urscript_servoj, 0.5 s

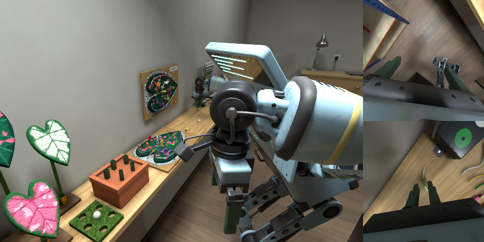R joints 123 103 -85 78 -94 91 -139, 307 -755 861, 3 -7 -100, -91 -41 0, 22. L joints 32 124 19 102 127 -97 21, 406 439 1080, 0 0 -100, 0 -100 0, 110. Torso joints 308. Base. Camera 502 732 1390, -4 -91 -41, -100 4 0
servoj([2.1480, 1.7937, -1.4842, 1.3572, -1.6400, 1.5877, -2.4339]) # right
rq_move(204) # right
servoj([0.5552, 2.1638, 0.3269, 1.7790, 2.2143, -1.6891, 0.3580]) # left
rq_move(0) # left
set_torso([0.308])
set_base([0.000, 0.000, 0.0000])

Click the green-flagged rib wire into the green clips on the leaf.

servoj([2.1196, 1.7969, -1.5303, 1.3590, -1.6179, 1.5175, -2.4317]) # right
